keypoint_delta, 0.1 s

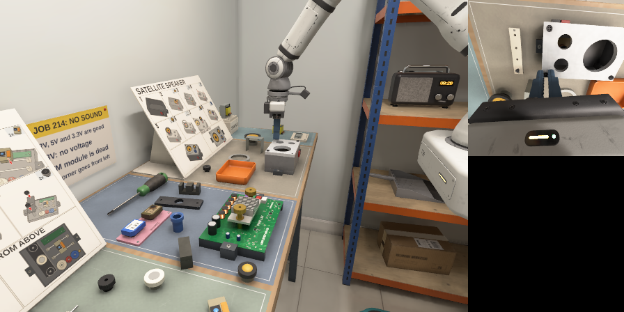R 143 275 922, 0 100 -1, -19 -1 -98, 7. Base. Camera 357, 0 35 94, 100 1 0

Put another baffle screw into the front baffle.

R500500500507500509492500492 B500500500
